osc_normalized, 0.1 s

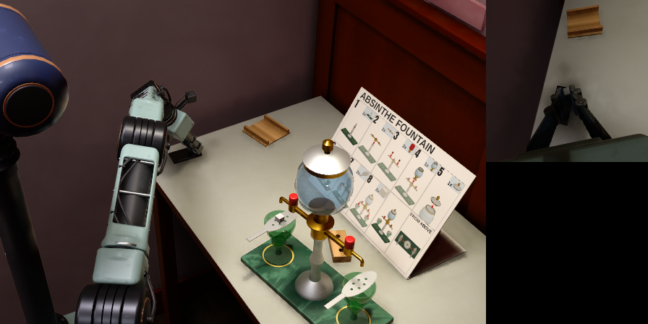R 422 696 35, 47 25 -85, 48 -88 0, 14. Base. Camera -74 -752 1222, 32 71 -63, 91 -41 0

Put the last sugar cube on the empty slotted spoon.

[-0.001, 0.001, 0.039, 0.000, 0.000, 0.000, 0.84, 0.000, 0.000, 0.000]
